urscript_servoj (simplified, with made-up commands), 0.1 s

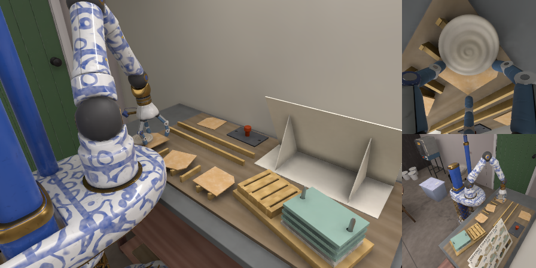R joints -64 35 -24 121 16 27 13, 363 251 838, 8 -7 -99, 96 29 6, 94, tips 0 -55 146, 48 27 147, -48 28 146. Torso joints 538. Base. Camera -169 -596 1360, 61 64 -47, 71 -71 -4
servoj([-1.1093, 0.6154, -0.4124, 2.1066, 0.2804, 0.4681, 0.2271])
rq_move(86)
set_thumb([0.000, -0.055, 0.146])
set_index([0.048, 0.027, 0.147])
set_middle([-0.048, 0.028, 0.146])
set_torso([0.538])
set_base([0.000, 0.000, 0.0000])

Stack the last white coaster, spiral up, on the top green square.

servoj([-1.1218, 0.6150, -0.4117, 2.1083, 0.2819, 0.4691, 0.2383])
rq_move(52)
set_thumb([0.000, -0.067, 0.146])
set_index([0.058, 0.033, 0.146])
set_middle([-0.057, 0.033, 0.146])
set_base([0.000, 0.000, -0.0001])
